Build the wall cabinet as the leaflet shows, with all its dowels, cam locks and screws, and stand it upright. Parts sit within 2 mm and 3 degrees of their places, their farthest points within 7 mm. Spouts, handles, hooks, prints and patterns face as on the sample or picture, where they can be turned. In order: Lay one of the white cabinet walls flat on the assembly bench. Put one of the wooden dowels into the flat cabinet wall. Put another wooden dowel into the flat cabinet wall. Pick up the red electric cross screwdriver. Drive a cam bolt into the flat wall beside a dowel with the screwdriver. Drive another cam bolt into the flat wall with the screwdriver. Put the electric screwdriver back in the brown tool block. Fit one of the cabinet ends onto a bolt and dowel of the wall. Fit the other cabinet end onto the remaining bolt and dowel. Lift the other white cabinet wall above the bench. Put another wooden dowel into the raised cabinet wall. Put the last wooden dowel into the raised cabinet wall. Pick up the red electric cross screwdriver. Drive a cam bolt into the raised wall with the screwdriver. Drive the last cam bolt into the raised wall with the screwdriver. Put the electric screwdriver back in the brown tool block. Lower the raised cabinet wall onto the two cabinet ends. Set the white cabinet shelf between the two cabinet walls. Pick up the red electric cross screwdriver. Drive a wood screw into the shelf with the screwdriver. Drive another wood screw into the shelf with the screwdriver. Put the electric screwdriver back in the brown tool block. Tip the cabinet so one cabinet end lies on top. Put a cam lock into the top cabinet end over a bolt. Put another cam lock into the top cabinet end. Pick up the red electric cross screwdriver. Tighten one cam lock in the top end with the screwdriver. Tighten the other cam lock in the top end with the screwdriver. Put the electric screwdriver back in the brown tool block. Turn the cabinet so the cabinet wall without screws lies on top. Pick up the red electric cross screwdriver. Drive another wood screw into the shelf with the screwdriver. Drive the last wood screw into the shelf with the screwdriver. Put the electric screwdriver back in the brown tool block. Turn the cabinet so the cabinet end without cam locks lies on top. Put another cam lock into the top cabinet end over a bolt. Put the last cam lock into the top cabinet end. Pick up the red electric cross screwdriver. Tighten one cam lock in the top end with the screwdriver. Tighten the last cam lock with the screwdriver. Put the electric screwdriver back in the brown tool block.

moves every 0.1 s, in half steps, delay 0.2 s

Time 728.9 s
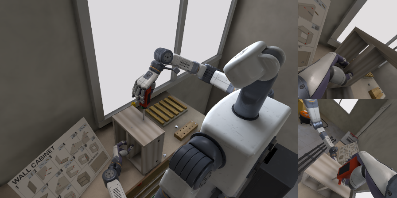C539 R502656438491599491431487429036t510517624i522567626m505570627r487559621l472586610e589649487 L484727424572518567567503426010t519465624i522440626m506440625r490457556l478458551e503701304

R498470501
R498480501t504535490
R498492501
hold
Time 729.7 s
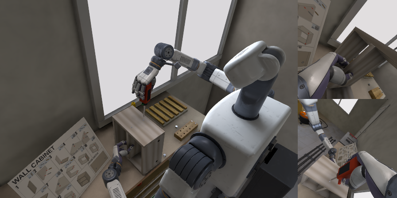C539 R503650438491599490431487429036t510517623i522567626m505570627r487559621l472586610e587645487 L484727424572518567567503426010t519465624i522440626m506440625r490457556l478458551e503701304

R443500563500528500500 L500506500500500500500t500502500i500498500m500498500
R429500580500534497500 L500504500t500504500i499496500m500496500
R421498587502538499500 L500500500t499510500i500489499m500490499r500501502l500501501
R420496588502540499500t502534490e468474490 Lt497513500i500488499m500489500r500500504l501503503
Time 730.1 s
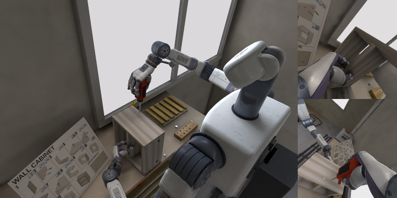C539 R495650446491599491422487438036t510517623i522567626m505570627r487559621l472586610e586644487 L484727424572518567567503426014t519468624i523438626m507439625r490457556l478458551e503701304

R423502585501540502500e471476490 L490494488t497508500i501492499r500501504l500501504
R427510581501540502500e470478489 L469490469t497503500i501498500m500497500r500503504l501502504
R435526572503542500500 L455488459r500502504l501501506
R443542560502544499500 L455490459r500501505
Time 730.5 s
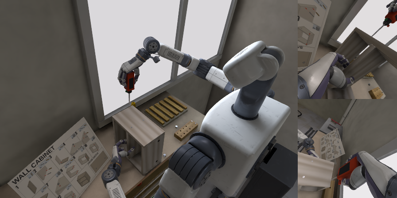C539 R479651463490599494409488461036t509518623i522567626m505570627r487560621l472586610e580640485 L483726422572518567567503426037t517479624i523427625m507428625r490458560l478460554e503701303

R458566546502542499500 L470494470l500500503
R472588529501542502500 L486496486
R486604517501542502500 Lr500500501
R495614509501540502500
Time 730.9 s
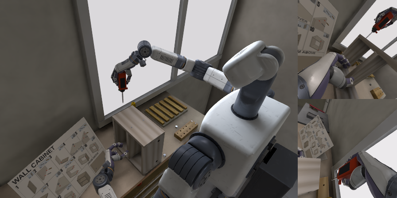C539 R469661474490599497401490488036t509518623i522567626m505570627r487560621l472586610e576640482 L475725415572518567567503426036t515479624i523428625m507428625r490460565l479461559e500699300

R497618505502540499500e508552491
R496618501502540499500e504550486
R496602501502532499500e500544484 L499500498
R497578500500522500500e501538486
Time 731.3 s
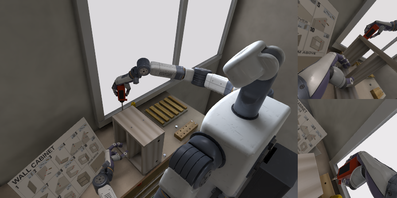C539 R468683477490599501402490515036t509518623i522567626m505570627r487560621l472586610e578650481 L475724416572518567567503426036t515479624i523428625m507428625r490460566l479461559e500698299

R498546501e499524490
R500520500500504500500t502534490e499510496
Re499502498
hold
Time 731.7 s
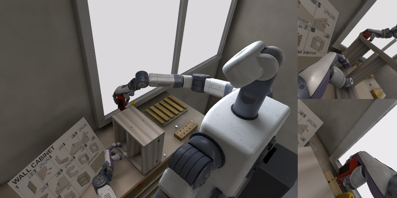C539 R467697477490599502405490528036t509518623i522567626m505570627r487560621l472586610e577658478 L475724415572518567567503426036t515479624i523428625m507428625r490460566l479461559e500698299

hold
hold
R502498499
R503502497
R505510496
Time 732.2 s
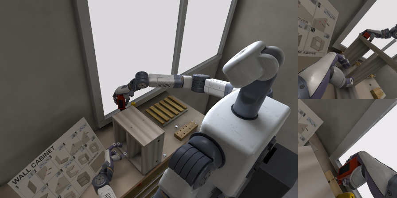C539 R467698477490599502405490529036t508518623i522567626m505570627r487560621l472586610e577658478 L475724415572518567567503426036t515479624i523428625m507428625r490460566l479461559e500698299

R506516495
R503518497
R502516499t501534490
R500512500
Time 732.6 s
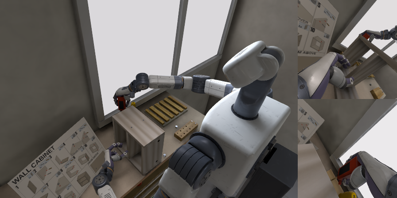C539 R468700476490600502405490529036t508518623i522567626m505570627r487560621l472586610e578659478 L475724415572518567567503426036t515479624i523428625m507428625r490460566l479461559e500699299

R500508500
R500506500
R502504499
R502502499
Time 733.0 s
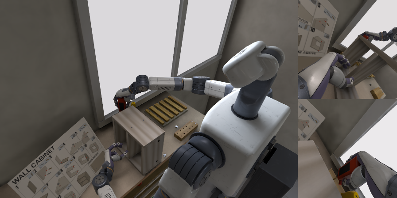C539 R467703477490600502405490529036t508518623i522566626m505571627r487560621l472586610e578661477 L475724415572518567567503426036t515479624i523428625m507428625r490460566l479461559e500699299

R502500499
hold
hold
hold
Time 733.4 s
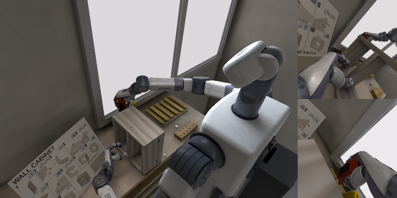C539 R468704476490599502405490529036t508518623i522566626m505571627r487560621l472586610e578661477 L475724415572518567567503426036t515479624i523428625m507428625r490460566l479461559e500699299

R500498500
hold
R500504500
R500508497
R502514499
R502516499
R500526500
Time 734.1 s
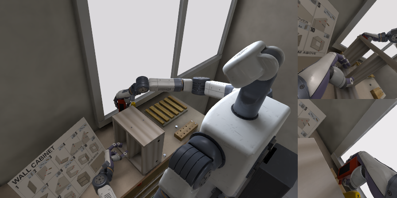C539 R468705476490600502405490529036t508518623i522566626m505571627r487560621l472586610e578662477 L475724415572518567567503426036t515479624i523428625m507428625r490460566l479461559e500699299

R500534500
R500538500
R500536500
R500532500e501508494
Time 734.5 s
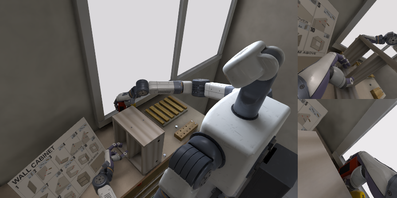C539 R468711476490600502405490529036t508518623i522566626m505571627r487560621l472586610e578664476 L475724415572518567567503426036t515479624i523428625m507428625r490460566l479461559e500699299

R500526500e499506496
R502518499e500504497
R502514499
R500508500
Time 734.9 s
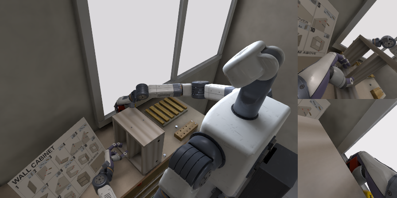C539 R467717476490600502405490529036t507518623i522566626m505571627r487560621l472586610e578666474 L475724415572518567567503426036t515479624i523428625m507428625r490460566l479461559e500698299

hold
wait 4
R502496499
R502494499
hold
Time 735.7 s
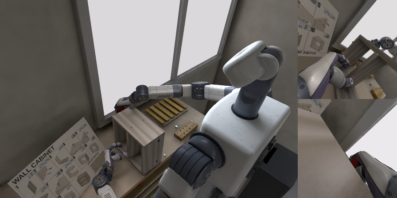C539 R467719476490600502405490529036t507518623i522566626m505571627r487560621l472586610e578667474 L475724415572518567567503426036t515479624i523428625m507428625r490460566l479461559e500698299

hold
hold
R502500499t501526494i499485495m500489496r500498499
Rt500509499i500495499m500496499r500499500
Rt500499500i500501500m500501500r500501500
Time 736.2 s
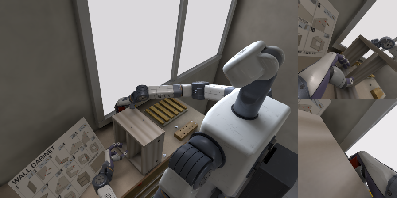C539 R468719476490599502405490529036t507518623i522567626m505571627r487560621l472586610e578667474 L475724415572518567567503426036t515479624i523428625m507428625r490460566l479461559e500698299

Rt500497500i500503500m500503500r500503500l500501500
Rt500495500i500505500m500505500r500505500l500503500
Rt503488500i499517499m500514498r499524500l500509497
Rt506489500i499518498m499512498r500525499l501506498
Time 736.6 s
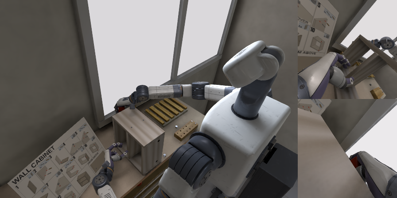C539 R468719476490600502405490529042t508515623i522570626m505574627r487562621l472587610e578667474 L475724415572518567567503426036t515479624i523428625m507428625r490460566l479461559e500698299

Rt507494501i499512499m499506499r500517499l501503499
Rt504503501i499501500r501504500l500498501
Rt502506501m500498500l500495502
Ri500497500l500493501
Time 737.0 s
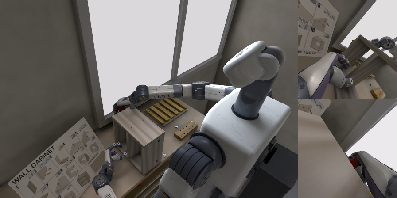C539 R468718476490599502405490529067t514504624i521587625m504585625r487586621l472594608e578667474 L475724415572518567567503426036t515479624i523428625m507428625r490460566l479461559e500698299

Rr500499500
Ri500499500
hold
hold
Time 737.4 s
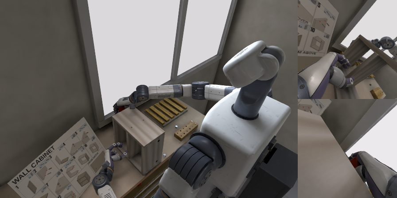C539 R468719476490599502405490529059t515510625i521583625m504584625r487584622l472586609e578667474 L475724415572518567567503426036t515479624i523428625m507428625r490460566l479461559e500698299

hold
R500502500
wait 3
R500466500i500501500 L519482482502502496500
R500430500 L538464461505504491500
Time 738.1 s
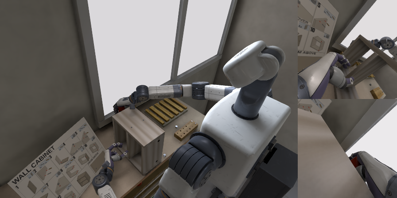C539 R468719476490599502405490529058t515510625i521583625m504583625r487584622l472586609e578667474 L475724415572518567567503426036t515479624i523428625m507428625r490460566l479461559e500698299

R498394501 L558448441508506488500e526476429
R506386501498500501500 L566440435510506487500
R529392513490504506500e529458535 L569438432508506485500
R556412526479506509500 L566440435508506485500
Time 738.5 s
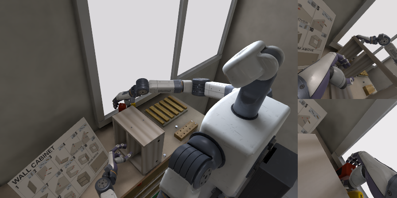C539 R468705476490599502405490529059t515510625i521584625m504583625r487584622l472586609e578663476 L483717407575512565565502424036t515479624i523428625m507428625r490460566l479461559e503696292

R581438541470508514500 L553452448508506488500
R591454541464510517500 L539464465506504492500
R591470525463510518500 L522480482503504495500
R585482502461510519500
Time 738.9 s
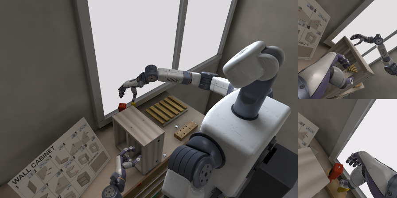C539 R479689481482598489407487534059t515510625i521584625m504583625r487584622l472586609e589658484 L495706396578502563563500422036t515479624i523428625m507428625r490460566l479461559e511689278

R575498471461510519500
R569510448462510516500
R566522429462510516500e592534486
R566528419463510518500
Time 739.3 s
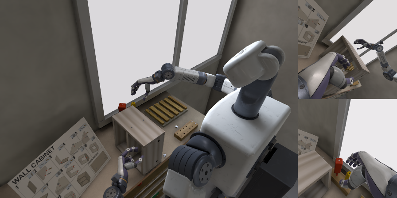C539 R494685479468589466412485545059t515510625i521584625m504583625r487584622l472586609e611663486 L496704394578500562562500422036t515479624i523428625m507428625r490460566l479461559e513688276

R566532414463510518500
R565532412463510518500
R563534411461510519500
R561532410461510519500
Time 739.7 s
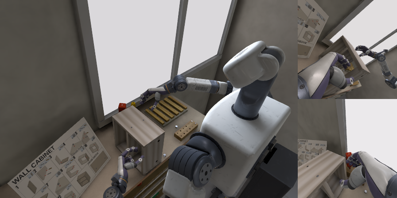C539 R507690463455573449417488554059t515510625i521584625m504583625r487584622l472586609e629670482 L496704394578500562562500422036t515479624i523428625m507428625r490460566l479461559e513688276

R561532410463508518500
R563534411463508518500
R563534411463510518500
R562534412463510518500
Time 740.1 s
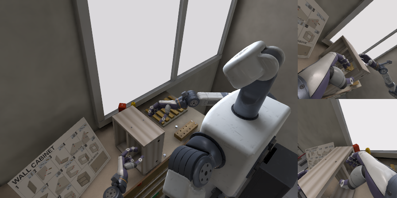C539 R519695444443552436422492562059t515510625i521584625m504583625r487584622l472586609e645679472 L496704394578500562562500422036t515479624i523428625m507428625r490460566l479461559e513688276

R549526425470508514500
R535520445478506511500
R518512472
R507508489494500502500
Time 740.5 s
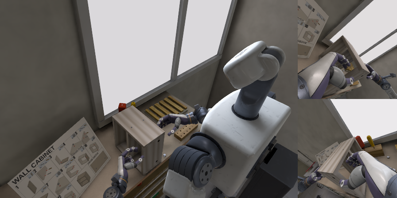C539 R530700428435530431427498568059t515510625i521584625m504583625r487584622l472586609e660686454 L496704394578500562562500422036t515479624i523428625m507428625r490460566l479461559e513688276

R500502500m500501500
hold
hold
Rt500511500i500488500m500488500r500488500l500487500 Lt500496500i500505500m500504500
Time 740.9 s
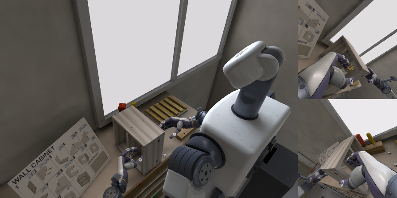C539 R531701426433526430427500569059t515510625i521584625m504584625r487584622l472586609e663687450 L496704394578500562562500422036t515479624i523428625m507428625r490460566l479461559e513688276

Rm500488500
Rt500511500i500488500m500488500r500488500l500488500 Lt500496500i500505500m500504500
Rt500510500i500493500m500495500l500495500 Lt499497500i500503500m500504500
Rt500503500m500495500r500495500l500495500 Lt500499500m500501500
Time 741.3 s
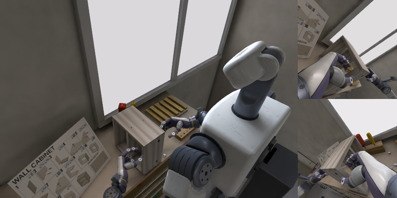C539 R531701426434526430427500569039t515519625i521574625m504574625r487574622l472574609e663687450 L496704394578500562562500422029t516475624i523432625m507431625r490460566l479461559e513688276

Rt500504500i500496500m500495500r500496500 Lt500490498i500506499m499504499r500500498l500500499
Rt500504499m500499500 Lt500497499i500503499m500502499r499500500l501500500
Rt501516496i500492498m500497499 Lt501489497i499506498m500506498r500500498l501500498
Rt500507498i500497499 Lt500504501i500497500m500499501r500500501l500500501
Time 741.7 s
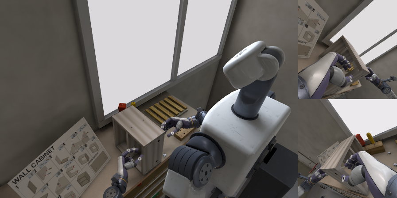C539 R531701426434526430427500569027t515525625i521567625m504567625r487567622l472569609e663687450 L496704394578500562562500422019t515470623i524437625m506435624r490460565l478461559e513688276

Rt501512497i500494499m500495499 Ll500500501
Rt499492502i500503501m500500501 Lt499506502i501495501
hold
R492504491 L509500508
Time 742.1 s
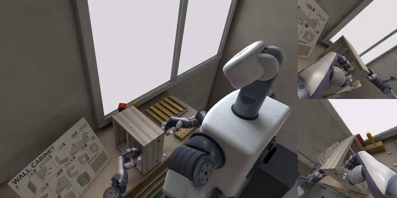C539 R531701426434526430427500569010t516538622i521561624m504564624r487566622l472568609e663687450 L496704394578500562562500422021t515471624i523435625m506435625r490460566l479461559e513688276

R475510474 L528500524
R465514464 L540500532
R467512467 L536498527e502508509
R478508477 L527500519e499504506
